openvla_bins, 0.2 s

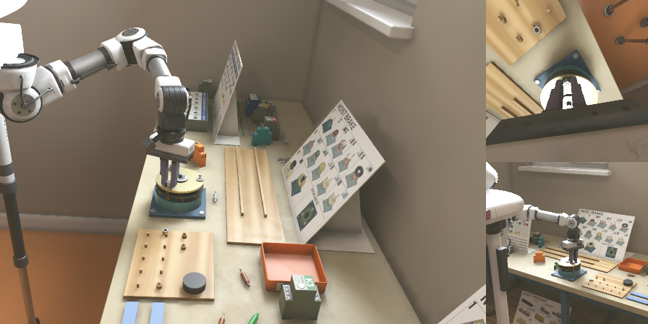R -193 49 1153, -11 89 45, -95 -23 22, 15. Base. Camera 684, 11 -89 -45

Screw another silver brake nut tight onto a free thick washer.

128 128 128 128 126 127 21 128 128 128
